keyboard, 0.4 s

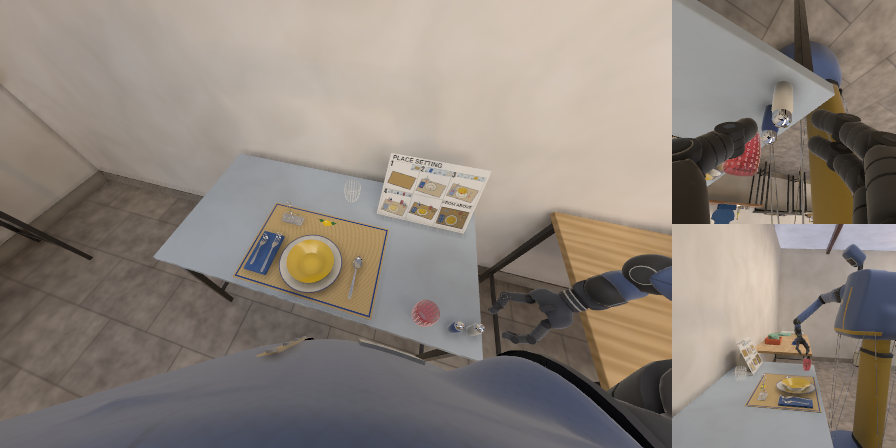R 543 790 155, -56 82 -12, 23 1 -97, 54, tips 0 -39 177, 15 37 178, -15 37 178. Base. Head 4 55. Camera 911, -1 82 57, 100 1 0

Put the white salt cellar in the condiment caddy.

> a20 f29 s2 x1
